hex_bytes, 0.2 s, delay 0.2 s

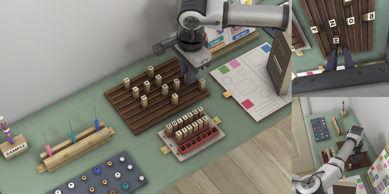R 90 979 827, 0 100 0, -55 0 83, 19. Camera 1769, -2 79 61, 100 2 0

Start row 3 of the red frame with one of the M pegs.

800800800800800800F08
